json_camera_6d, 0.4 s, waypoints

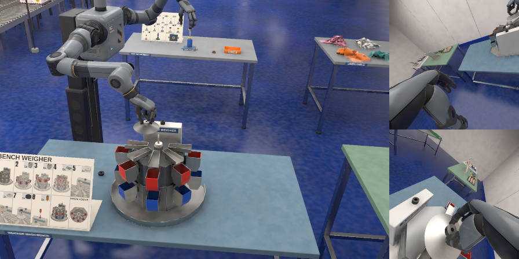R -204 -34 1521, -7 85 51, 100 8 -1, 10, tips 17 28 124, 25 64 125, 6 45 64, -14 43 56. L -49 -642 2173, -4 86 52, -74 -37 56, 69, tips 17 -4 124, 27 -89 125, 6 -89 125, -13 -40 67. Base. Camera 1865, 5 -86 -51
{"right": {"position": [-0.204, -0.034, 1.521], "rotation": [0.051, -0.512, 0.857, 0.996, 0.084, -0.009], "gripper": 0.010, "thumb": [0.017, 0.028, 0.124], "index": [0.025, 0.064, 0.125], "middle": [0.006, 0.045, 0.064], "ring": [-0.014, 0.043, 0.056]}, "left": {"position": [-0.049, -0.642, 2.173], "rotation": [-0.667, 0.363, -0.651, -0.744, -0.369, 0.556], "gripper": 0.069, "thumb": [0.017, -0.004, 0.124], "index": [0.027, -0.089, 0.125], "middle": [0.006, -0.089, 0.125], "ring": [-0.013, -0.040, 0.067]}, "base": [0.000, 0.000, 0.000]}

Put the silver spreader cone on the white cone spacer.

{"right": {"position": [-0.152, -0.015, 1.526], "rotation": [0.051, -0.508, 0.860, 0.997, 0.076, -0.014], "gripper": 0.000, "thumb": [0.021, 0.042, 0.120], "index": [0.024, 0.050, 0.120], "middle": [0.006, 0.045, 0.064], "ring": [-0.013, 0.043, 0.056]}, "left": {"position": [-0.049, -0.642, 2.173], "rotation": [-0.667, 0.362, -0.652, -0.744, -0.370, 0.556], "gripper": 0.069, "thumb": [0.017, -0.004, 0.124], "index": [0.028, -0.089, 0.125], "middle": [0.006, -0.089, 0.125], "ring": [-0.013, -0.040, 0.067]}, "base": [0.000, 0.000, 0.000]}
